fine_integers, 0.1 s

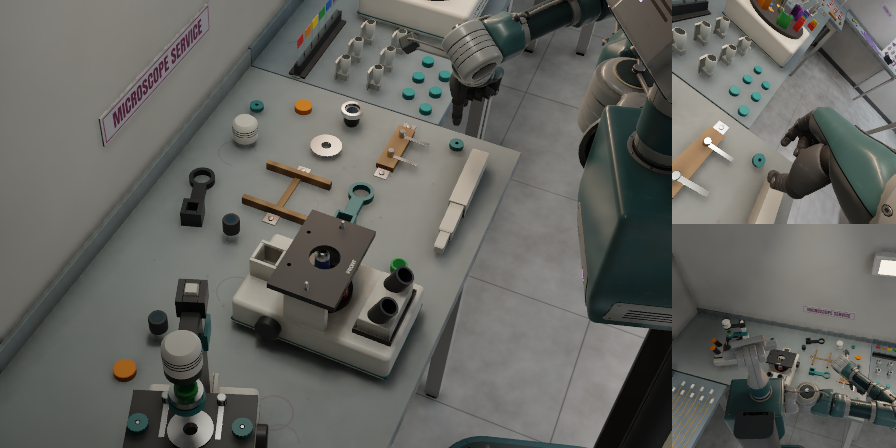R 240 -435 102, 0 2 -100, -24 -97 -2, 23, tips 15 21 124, 15 73 126, 6 43 74, -10 40 66, -22 39 60. Base. Camera 385 862 1186, 3 -68 -73, -99 -9 5
24016,-43476,10179,-30985,3825,68,2280,1492,2066,12431,1501,7344,12560,615,4347,7424,-979,4046,6616,-2157,3932,5980,0,0,0

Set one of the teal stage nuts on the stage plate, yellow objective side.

23392,-43871,7040,-31013,4932,99,2322,1451,1996,12456,1473,7364,12532,609,4310,7390,-983,4047,6625,-2120,3930,5907,-3,-8,-1
